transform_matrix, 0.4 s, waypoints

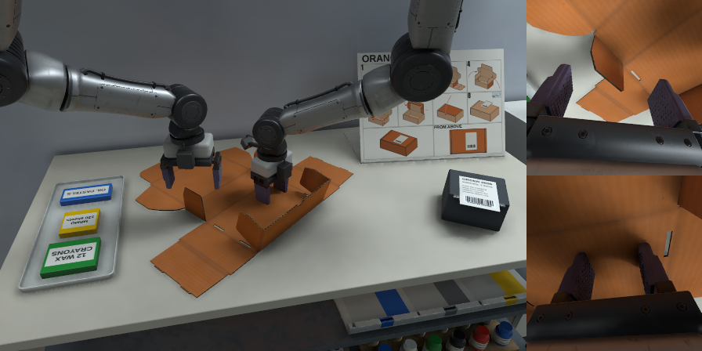R 296 -98 15, 0 0 -100, 44 -90 0, 56. L 294 90 100, 0 -2 -100, -44 -90 2, 94. Base. Camera -447 237 587, 77 -33 -54, -39 -92 -1
right matrix: 0.900 0.437 0.000 0.296 0.437 -0.900 0.000 -0.098 0.000 0.000 -1.000 0.015; gripper: 0.056
left matrix: 0.899 -0.439 0.002 0.294 -0.439 -0.898 -0.022 0.090 0.012 0.019 -1.000 0.100; gripper: 0.094
base: 0.000 0.000 0.000

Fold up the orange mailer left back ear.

right matrix: 0.898 0.440 0.000 0.295 0.440 -0.898 0.001 -0.098 0.001 0.000 -1.000 0.006
left matrix: 0.485 -0.873 -0.045 0.289 -0.874 -0.485 -0.019 0.097 -0.005 0.049 -0.999 0.066
